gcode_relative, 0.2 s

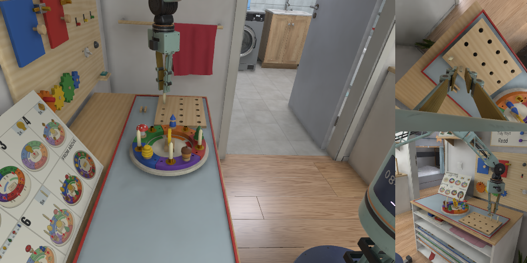R 740 -676 109, 0 0 -100, -64 77 0, 26. Base. Camera 669 435 557, -7 -85 -52, -100 5 6

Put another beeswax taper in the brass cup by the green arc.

G91 G1 X0.7 Y-0.6 Z-20.0
